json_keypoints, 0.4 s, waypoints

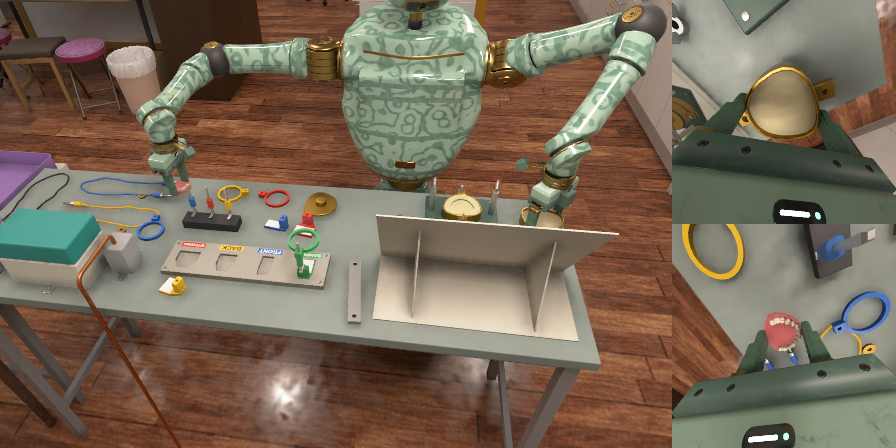R 382 -609 62, -1 0 -100, 99 -14 -1, 47. L 412 346 57, 0 0 -100, -71 70 0, 96. Base. Camera 1342 30 855, -72 -15 -67, -17 98 -4
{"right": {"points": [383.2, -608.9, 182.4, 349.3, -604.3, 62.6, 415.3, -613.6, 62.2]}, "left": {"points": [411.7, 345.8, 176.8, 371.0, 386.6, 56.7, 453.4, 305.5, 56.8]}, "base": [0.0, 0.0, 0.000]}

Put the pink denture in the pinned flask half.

{"right": {"points": [385.5, -527.6, 251.0, 354.9, -516.2, 131.4, 413.2, -539.3, 130.7]}, "left": {"points": [405.6, 347.2, 231.2, 387.3, 396.5, 111.1, 425.1, 298.4, 111.2]}}
